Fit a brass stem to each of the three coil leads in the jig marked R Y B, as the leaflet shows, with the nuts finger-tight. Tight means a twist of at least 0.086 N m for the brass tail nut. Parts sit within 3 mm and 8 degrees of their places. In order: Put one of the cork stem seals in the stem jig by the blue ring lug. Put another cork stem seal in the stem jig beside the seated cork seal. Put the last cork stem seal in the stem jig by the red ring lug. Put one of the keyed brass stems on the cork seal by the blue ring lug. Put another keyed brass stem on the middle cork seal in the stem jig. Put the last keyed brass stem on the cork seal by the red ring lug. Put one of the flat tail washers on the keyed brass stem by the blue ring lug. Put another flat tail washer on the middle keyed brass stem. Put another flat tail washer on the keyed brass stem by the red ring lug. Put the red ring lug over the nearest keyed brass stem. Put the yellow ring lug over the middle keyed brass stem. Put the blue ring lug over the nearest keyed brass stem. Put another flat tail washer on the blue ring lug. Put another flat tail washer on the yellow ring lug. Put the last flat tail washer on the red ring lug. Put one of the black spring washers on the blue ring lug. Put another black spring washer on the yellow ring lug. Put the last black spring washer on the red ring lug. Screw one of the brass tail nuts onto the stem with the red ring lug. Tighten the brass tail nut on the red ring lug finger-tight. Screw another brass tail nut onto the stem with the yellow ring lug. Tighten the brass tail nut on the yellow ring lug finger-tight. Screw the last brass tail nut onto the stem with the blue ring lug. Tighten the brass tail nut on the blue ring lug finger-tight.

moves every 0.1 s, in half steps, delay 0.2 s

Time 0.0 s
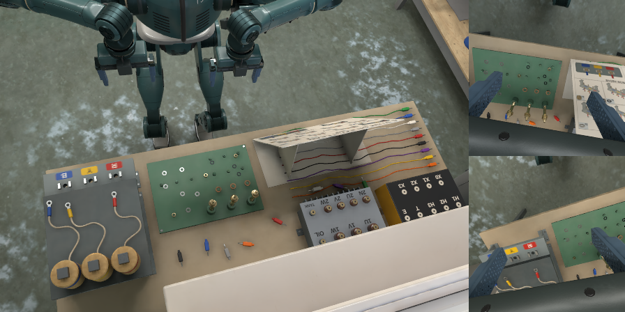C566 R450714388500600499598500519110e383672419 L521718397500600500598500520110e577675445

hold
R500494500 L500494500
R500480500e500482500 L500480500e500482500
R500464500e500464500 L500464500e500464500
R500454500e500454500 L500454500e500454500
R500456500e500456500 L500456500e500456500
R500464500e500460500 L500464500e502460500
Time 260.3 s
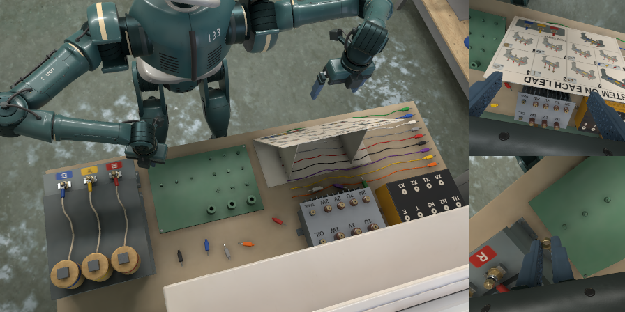C566 R459771351499600504600502491012e390699350 L588707386500600500596500527110e614683449

R398480466502478502500e429504574
R396482465502478502500
R396484465502478500500
R396486466502478500500
R396488464502478502500
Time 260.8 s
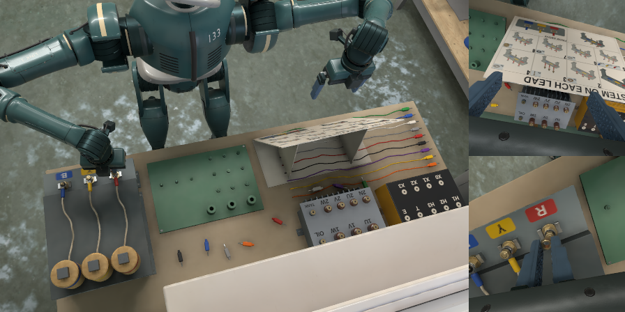C566 R432766342498600507599501511012e368701370 L588707386500600500596500527110e614683449

R398494464502478502500
R404500466502480500500
R421510472500484500500
R442520480500488502500
R469526489500492502500
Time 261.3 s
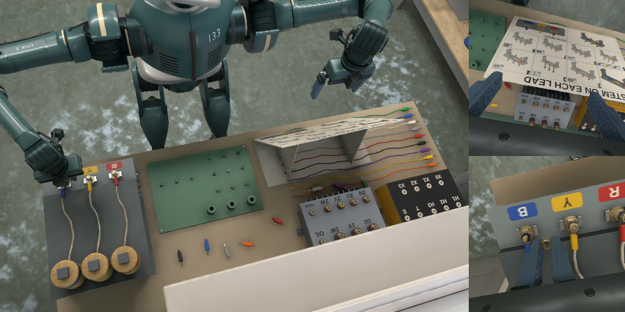C566 R405764333498600509595499530012e359706385 L588707386500600500596500527110e614683449

R487526495
R498516498
hold
hold
hold
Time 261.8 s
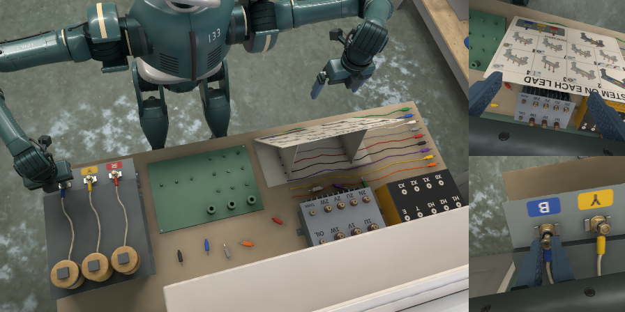C566 R399769331497600508594500535012e358707387 L588707386500600500596500527110e614683449

R500502500
R502504502500500498500
R500506502
R500506502
R500506500
R500506500
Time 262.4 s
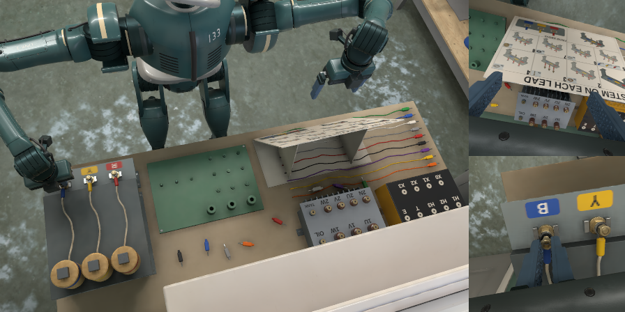C566 R399770332498600508594499535012e358707388 L588707386500600500596500527110e614683449

hold
hold
R500504498500546504500
R500504498499590508500
R498504498497610508500
R498504500497612508500
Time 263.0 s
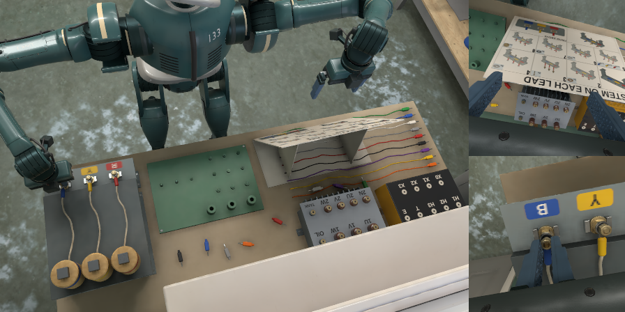C566 R399771332497600509597501523012e358707387 L588707386500600500596500527110e614683449

R498504500497612510500
R498504500497612510500
R498504500497612510500
R498504500497612508500
R498504502497612510500
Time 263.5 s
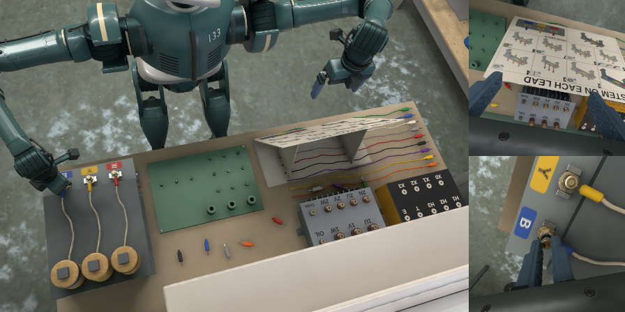C566 R399771332497600509571508430012e358708388 L588707386500600500596500527110e614683449

R500504502497612510500
R500504502499612510500
R500504502499612508500
R500504502497612510500
R500504502497612510500
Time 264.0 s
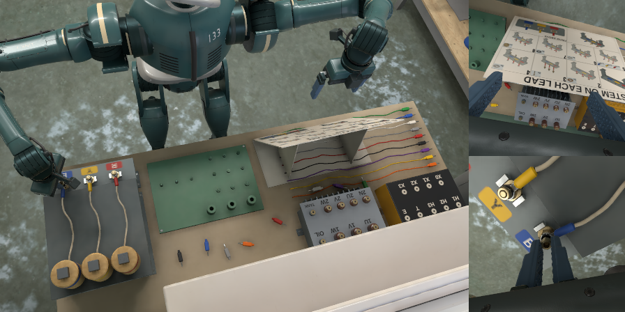C566 R399771332497600509477508403012e357708388 L588707386500600500596500527110e614683449

R502504502499612510500
R502504502499612508500
R502504502497612510500
R502504502497612510500
R502504500499612510500
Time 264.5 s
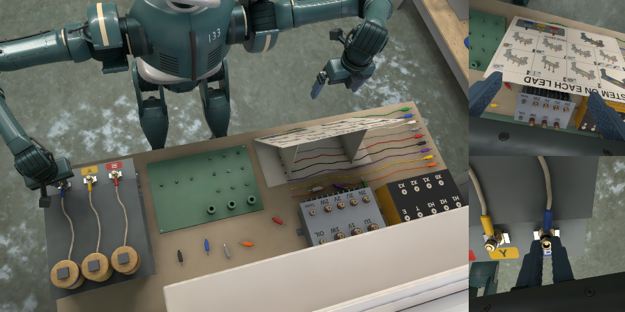C566 R399771333498600509405501468012e357708389 L588707386500600500596500527110e614683449

R502504500499612508500
R502504500499612508500
R502504500499612510500
R502504498499612510500
R502504498497612510500
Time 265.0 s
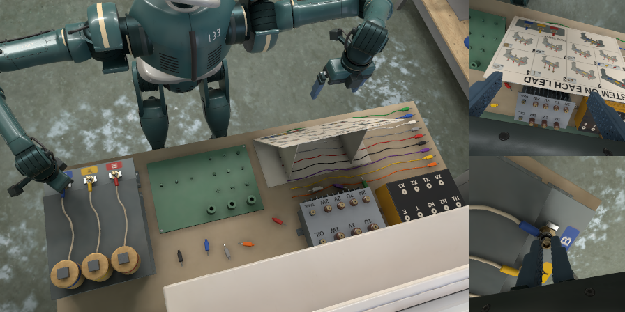C566 R400771333498600508423493563012e357708388 L588707386500600500596500527110e614683449

R502504498497614510500e500498500
R502504498499612508500
R500504498499612508500
R500504498499604508510
R500504498499568506500
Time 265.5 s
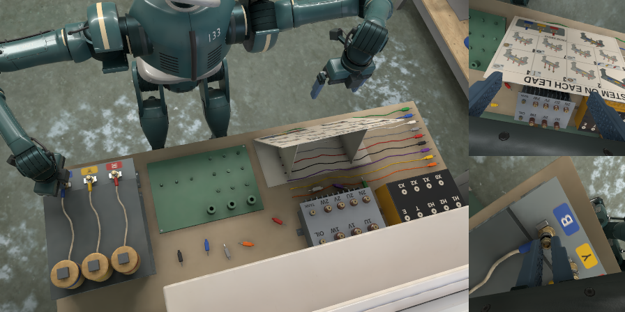C566 R400771332498600509524492597012e358708388 L588707386500600500596500527110e614683449

hold
hold
R500500500500492500500
R498500502502456496500
R498500502501416492500
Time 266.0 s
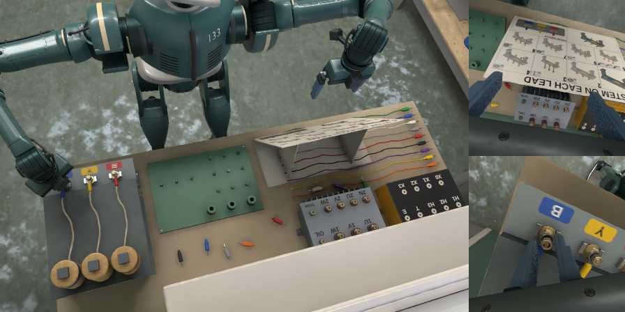C566 R400771332498600509560495580022e358708388 L588707386500600500596500527110e614683449

R498500502501394490500
R498500500503390490500
R498500500503390492500
R500500500501392492500
R502498500501390490500
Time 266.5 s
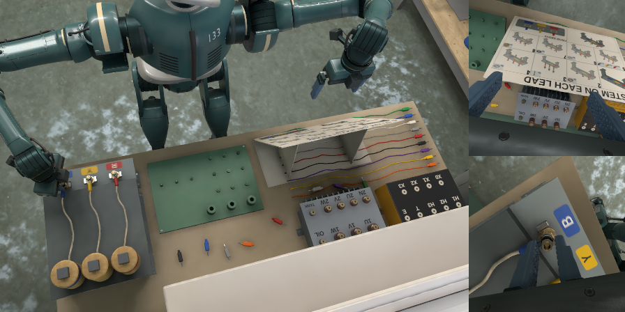C566 R399771332498600509493491599022e357708388 L588707386500600500596500527110e614683449

R500500500503390490500
R500500500503392490500
R500500500501392490500
R500500500501390490500
R500500500503390490500
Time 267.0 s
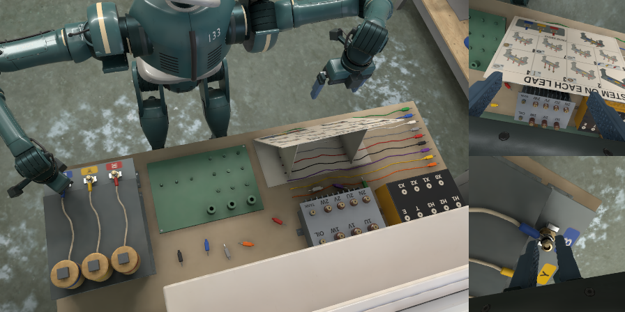C566 R399771332498600509412494547022e358708388 L588707386500600500596500527110e614683449

R500500500503390490500
R500500500501390490500
R500500500501392490500
R500500500501392492500
R500500500503390492500
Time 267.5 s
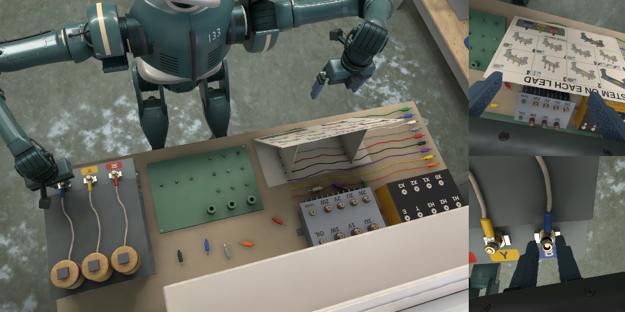C566 R399771332498600509413502450022e357708388 L588707386500600500596500527110e614683449

R500500500503390490500
R500500500503392490500e498500502
R500500500501392490500e498500502
R500500500501390490500e500500500
R500500500503390490500e500500500
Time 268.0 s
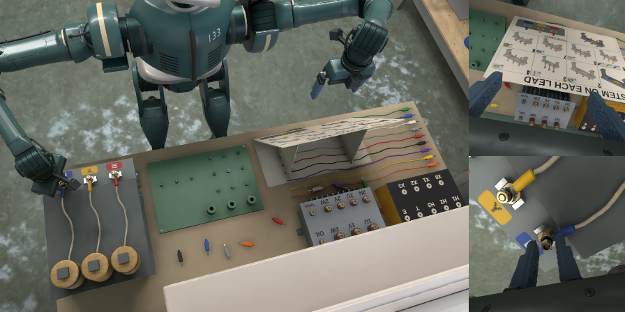C566 R399771332497600509495509401022e358708388 L588707386500600500596500527110e614683449

R500500500503390490500e500500500
R500500500503392490500e500500500
R500500500501390492500e500500500
R500500500501398492486e500500500
R500500500501434494500e500500500
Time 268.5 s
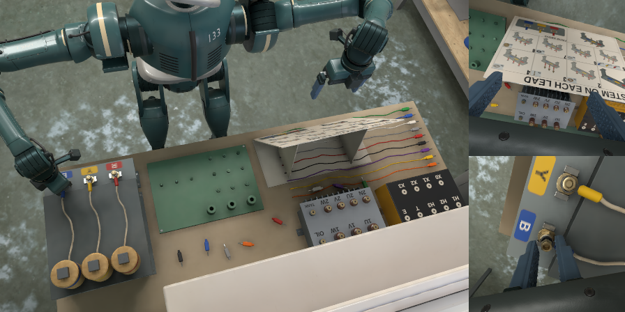C566 R399771332498600509581507442022e357708388 L588707386500600500596500527110e614683449

Re500500500
Re500500500
Re500500500
Re500500500
Re500500500
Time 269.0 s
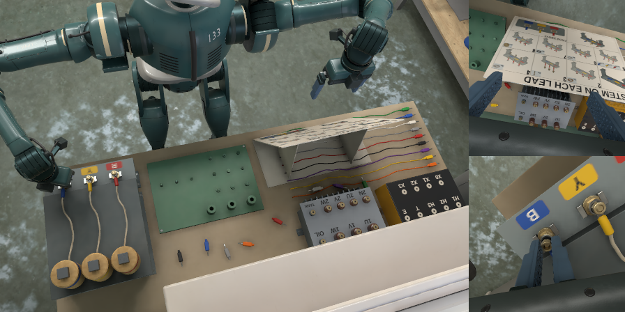C566 R399771332498600509599503488014e357708388 L588707386500600500596500527110e614683449

Re500500500
Re500500500
Re500500500
Re500500500
Re500500500
R502502500e500500500
Re500500498
Re500500500
Re500500500
Re500500500
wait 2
R502502500498544504500
R502502500499588508500
R500502500499608508500
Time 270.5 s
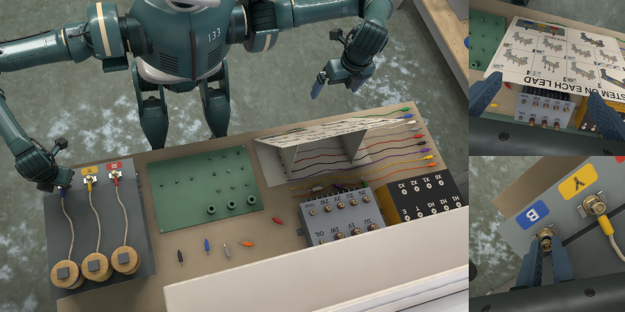C566 R399771332497600509599504485013e358708388 L588707386500600500596500527110e614683449

R500502498497608508492
R500502498497610510500
R500502498497608510500
R500502500497610510500
R500502500497610508500
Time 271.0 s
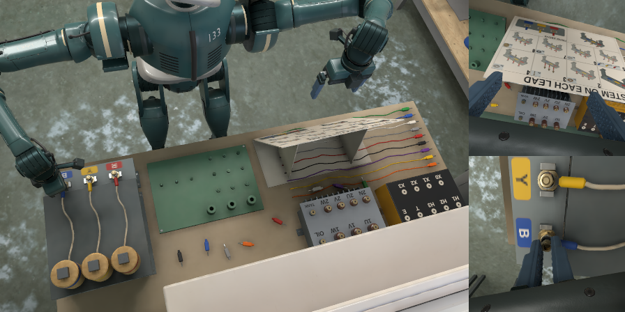C566 R399771332497600509542509410012e358708388 L588707386500600500596500527110e614683449

R500502500497610508500
R500502500499608510500
R500502500499608510500
R500502500499608510500
R500502500497610508500
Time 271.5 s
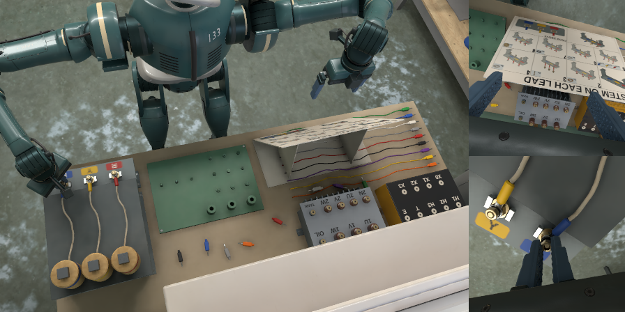C566 R399771332497600509446506416012e358708388 L588707386500600500596500527110e614683449

R500502500497610508500
R500502500499608510500
R500502500499608510500
R502502500499608510500
R502502500497610508500
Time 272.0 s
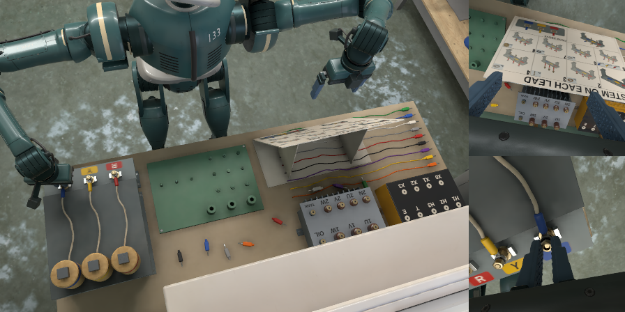C566 R399771332497600509400497500012e358709388 L588707386500600500596500527110e614683449

R502502500499610508500
R502502500499610508500
R502502500499608510500
R502502500497608510500
R502502500497608508500
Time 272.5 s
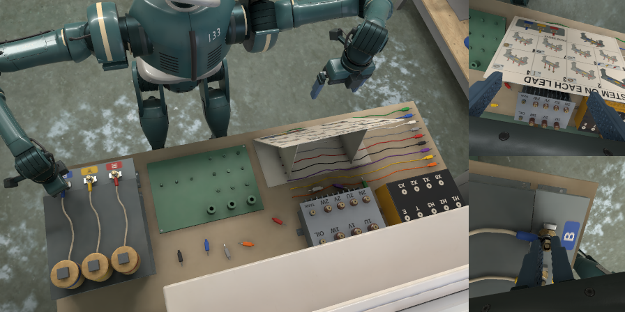C566 R399771332497600509448491585012e358709388 L588707386500600500596500527110e614683449

R502502500499610508500
R502502500499610508500
R502502500499602508510
R502500500499564506500
R500500500500524502500
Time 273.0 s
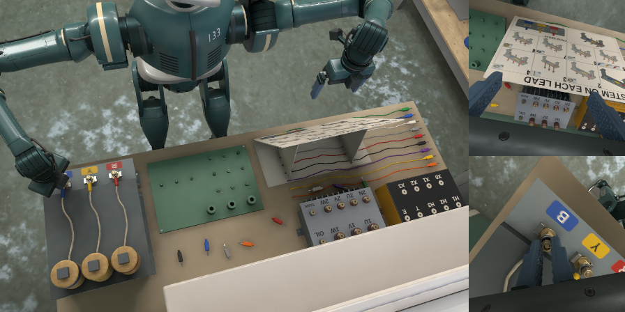C566 R399771332497600508543494590013e358709388 L588707386500600500596500527110e614683449

hold
R500500500500494498500
R500500500502456496500
R500500500501414492500
R500500498501394490500
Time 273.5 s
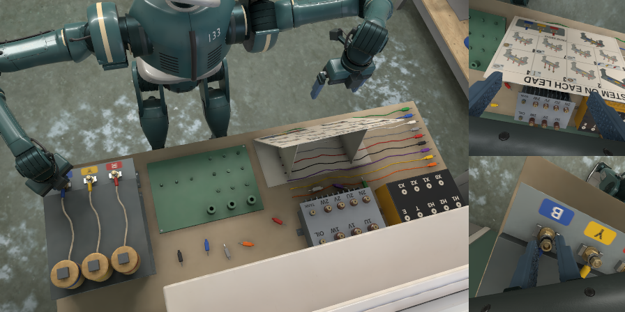C566 R399772332498600509555494583022e358709388 L588707386500600500596500527110e614683449

R500500500501392490500
R500500500503390492500
R500500500503390492500
R500500500501392490500
R500500500501392490500
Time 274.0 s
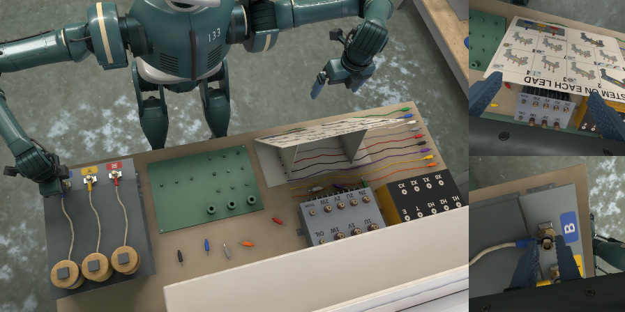C566 R399772332497600509463491592022e358709388 L588707386500600500596500527110e614683449

R500500500501390490500
R500500500503390490500
R500500500503390490500
R500500500501392490500
R500500500501392490500
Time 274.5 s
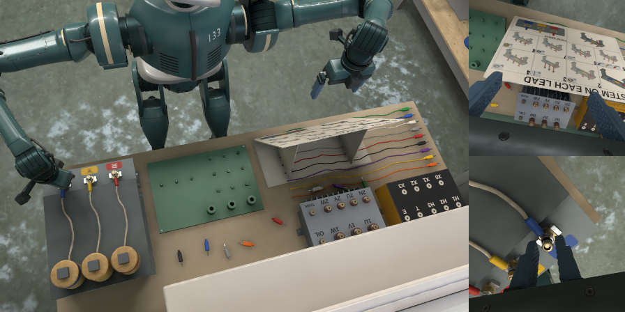C566 R399772332498600509402496518022e358709388 L588707386500600500596500527110e614683449

R500500500501390492500
R500500500503390492500
R500500500503392490500
R500500500503392490500
R500500500501390490500
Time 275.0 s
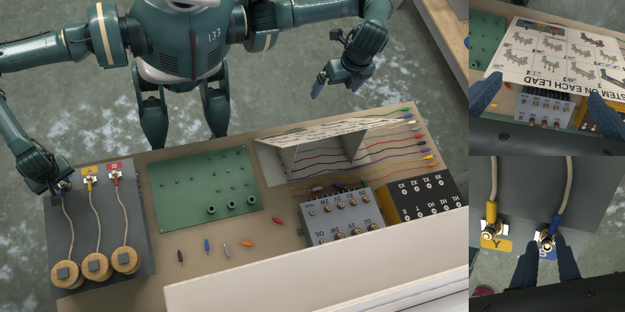C566 R399771332497600509432504427022e358709388 L588707386500600500596500527110e614683449

R500500500501390490500
R500500500503392490500
R500500500503390490500
R500500500503392490500
R500500500501392490500
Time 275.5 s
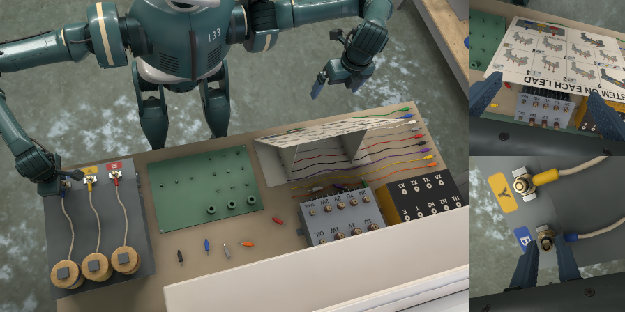C566 R399771332498600509526509404022e358709388 L588707386500600500596500527110e614683449

R500500500501390490500
R500500500501390492500
R500500500503398492500
R500500500501436494500
R500500500500476498500
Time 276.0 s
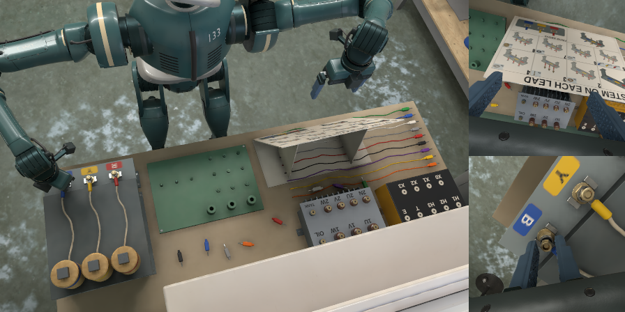C566 R399771332497600508595505470022e357709388 L588707386500600500596500527110e614683449

R500500500500496500500
R500500500500500500486
hold
hold
hold
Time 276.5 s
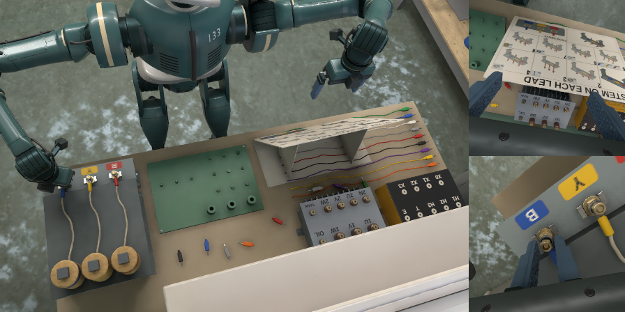C566 R399771332497600508599503489016e357709388 L588707386500600500596500527110e614683449

hold
hold
R500500500500544504495
R500500500499590508500
R500500500497608510500
R500500500497608510500
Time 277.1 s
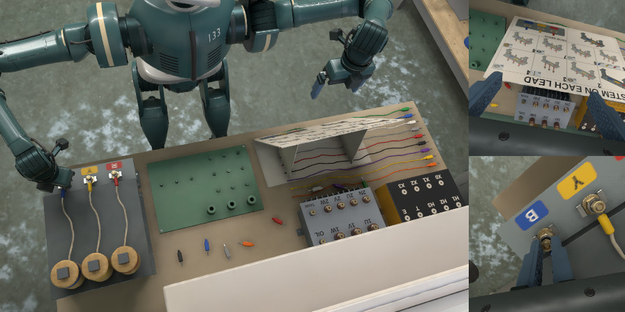C566 R399771332497600509597505477013e358709388 L588707386500600500596500527110e614683449

R500500500499610508500
R500500500499610508500
R502500500497610510500
R502500500497610510500
R502500500499610510500
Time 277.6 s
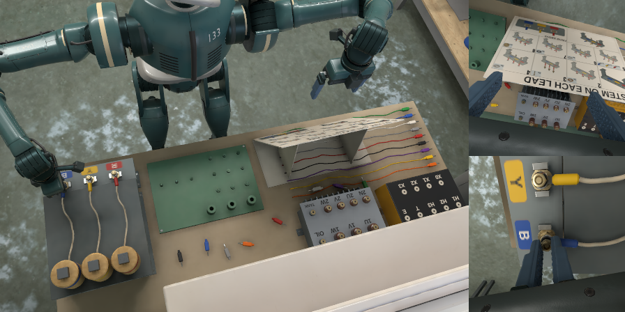C566 R399771332498600509533509406012e357709388 L588707386500600500596500527110e614683449

R500500500499610508500
R500500500497608508500
R500500500497610510500
R502502500499610510500
R502502500499610510500
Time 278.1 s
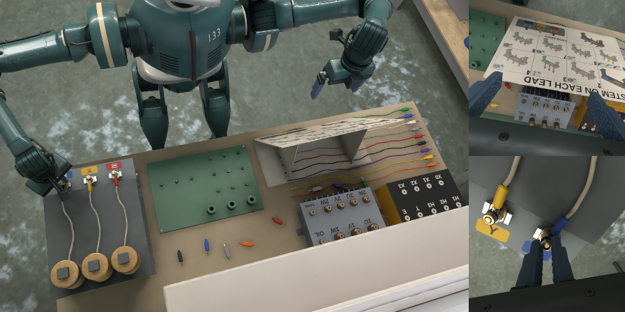C566 R399772332498600508438505422012e357709388 L588707386500600500596500527110e614683449

R500500500499610510500
R500500500497610508500
R500500500497610508500
R500500498499610510500
R500500498499608510500
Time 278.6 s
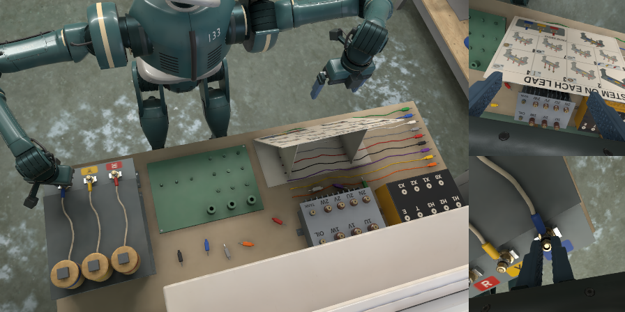C566 R399772332497600509401496511012e357709388 L588707386500600500596500527110e614683449

R500502500497608510500
R500502500497610510500
R500502500499610510500
R500500500499610510500
R500500500499608508500
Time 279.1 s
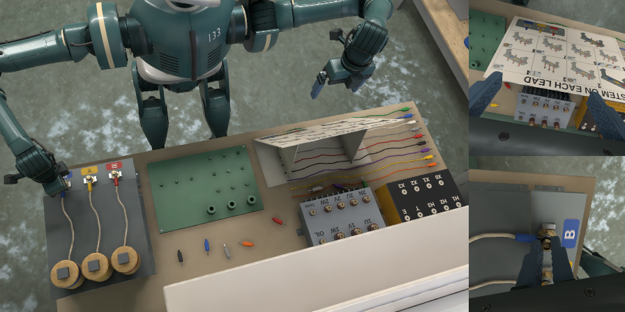C566 R399772332497600508456491589012e357709388 L588707386500600500596500527110e614683449

R500500500497608508500
R500500500499602510510
R500500500501566506500
hold
R500500500500504500500
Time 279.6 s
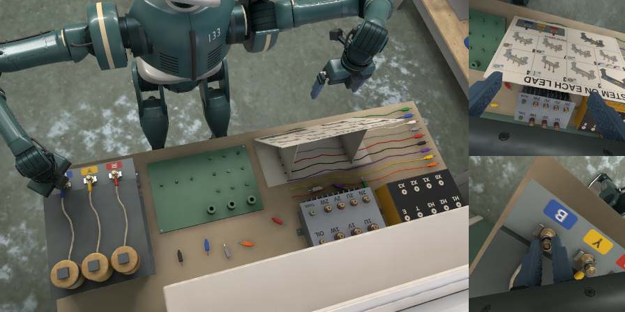C566 R399772332497600508551494586018e357710388 L588707386500600500596500527110e614683449

R500500500500492500500
R500500500500454496500
R500500500501414492500
R500500500503396490500
R500500500503392490500
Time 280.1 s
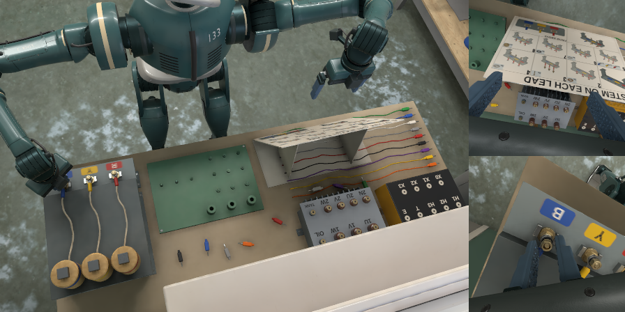C566 R399772332497600508549494587022e358710388 L588707386500600500596500527110e614683449

R500500500501390490500
R500500500501390492500
R500500500501392492500
R500500500503392490500
R500500500503390490500
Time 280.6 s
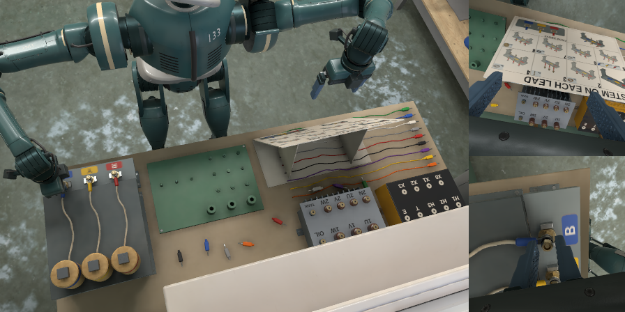C566 R399772332497600509454491588022e358710388 L588707386500600500596500527110e614683449

R500500500501390490500
R500500500501392490500
R500500500501392490500
R500500500503392490500
R500500500503390492500
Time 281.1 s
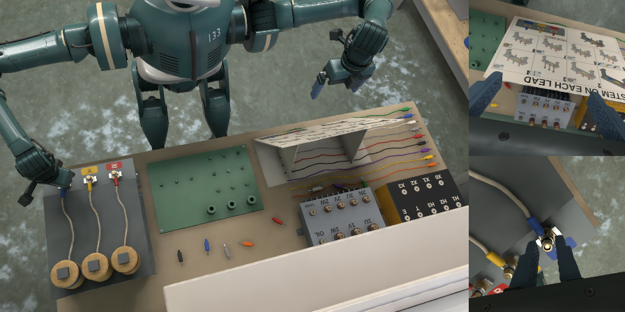C566 R399772332497600508400497508022e357710388 L588707386500600500596500527110e614683449

R500500500501390490500
R500500500501390490500
R500500500503390490500
R502500500503392490500
R500500500503392490500
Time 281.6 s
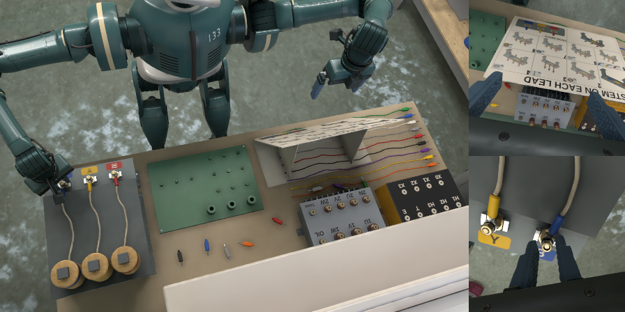C566 R399772332497600508439505421022e357710388 L588707386500600500596500527110e614683449

R498500500501390490500
R500500500501390490500
R500500500501392492500
R500500500503392492500
R500500500503390490500
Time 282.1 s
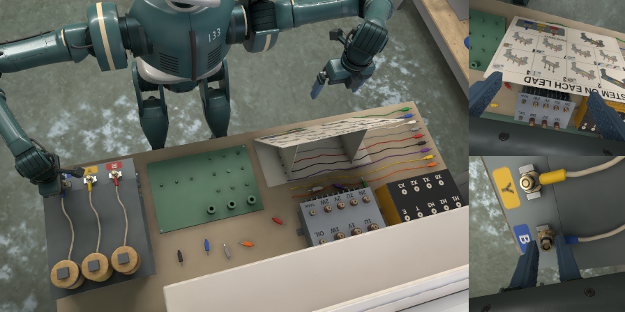C566 R399772332498600508535509407022e357710388 L588707386500600500596500527110e614683449

R500500500503390490500
R500500500501398492500
R500500500501436494500
hold
hold
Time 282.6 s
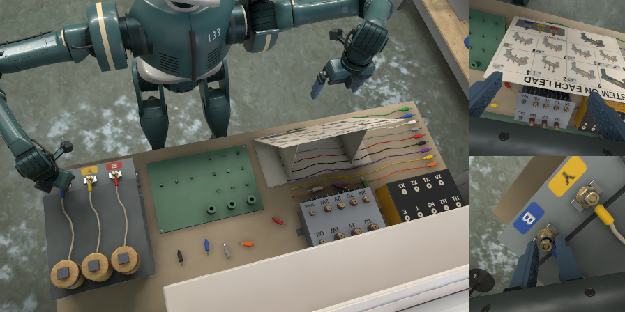C566 R399772332497600508597505478022e358710388 L588707386500600500596500527110e614683449

R500500500500500500486
hold
hold
hold
hold
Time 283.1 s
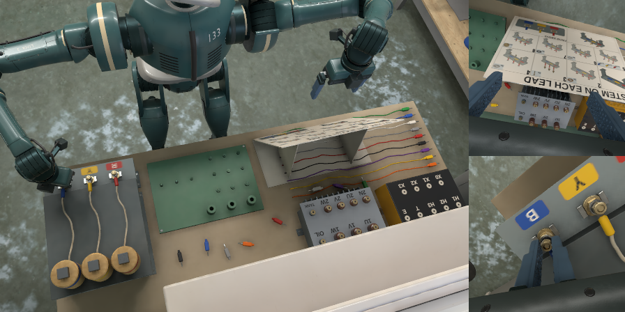C566 R399772332498600509599503489014e358710388 L588707386500600500596500527110e614683449

hold
R502500500498544504495
R502500500497590508500
R500500500497608510500
R500500500499608508500
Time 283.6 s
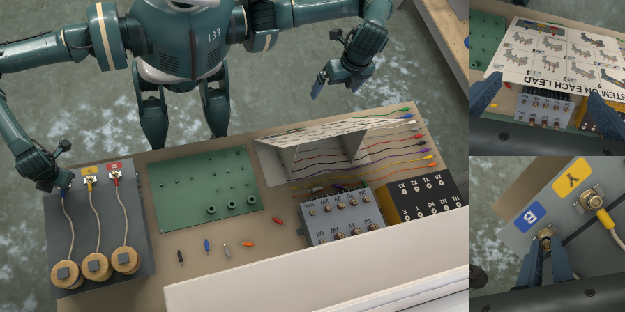C566 R399772332497600508594506467013e358710388 L588707386500600500596500527110e614683449

R500500500499610508500
R502500500497608510500
R502500500497610510500
R502500500499608508500
R500500500499610508500
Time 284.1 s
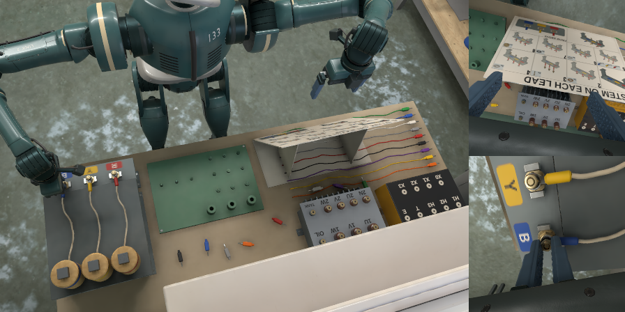C566 R399772332497600508523509403012e358710388 L588707386500600500596500527110e614683449

R500500500497610510500
R500502500497610510500
R502502500499610510500
R502502500499610508500
R500502498497608508500
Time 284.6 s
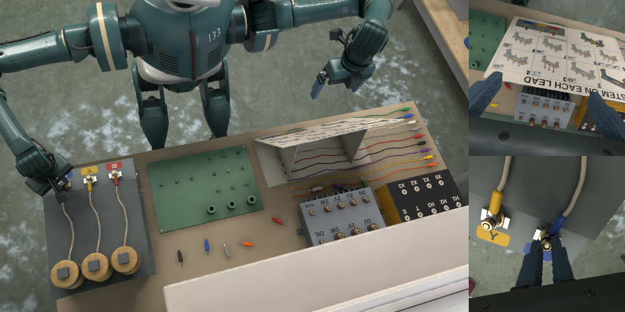C566 R399772332497600508430504429012e357710388 L588707386500600500596500527110e614683449

R500502498497608510500
R500500498499610510500
R500500498499610510500
R500500498497610510500
R500500500497610510500
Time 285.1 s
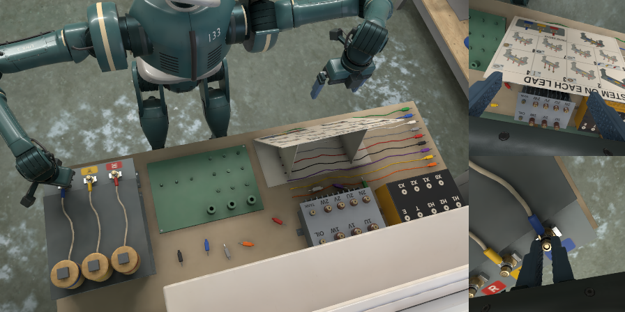C566 R399772332497600509402495521012e358710388 L588707386500600500596500527110e614683449

R500500500497608508500
R500500498497610510500
R500502498499610510500
R500502500499610510500
R500500500497610510500
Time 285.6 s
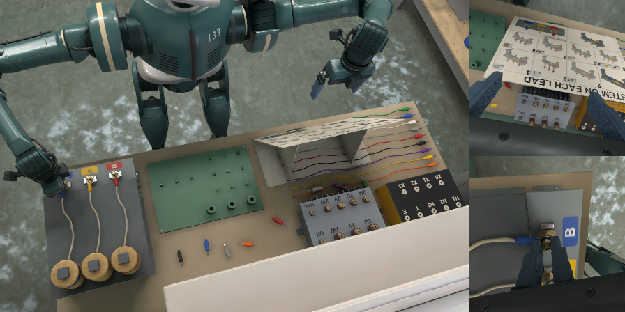C566 R399772332497600508466491594012e357710388 L588707386500600500596500527110e614683449

R500500500497610510500
R500500500499602508510
R500500500500564504500
R500500500500524502500
hold
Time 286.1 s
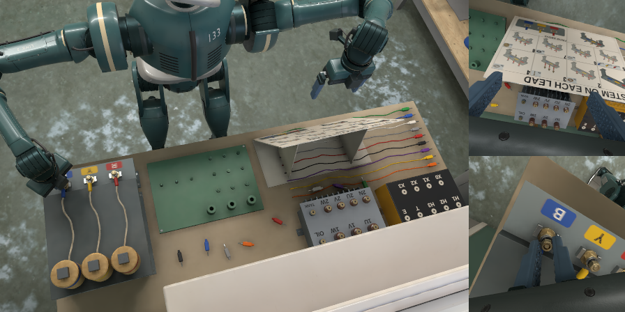C566 R399772332497600508557495582020e357710388 L588707386500600500596500527110e614683449

R500500500500492500500
R500500500502454496500
R500500500501414492500
R500500500503396490500
R500500500503392490500
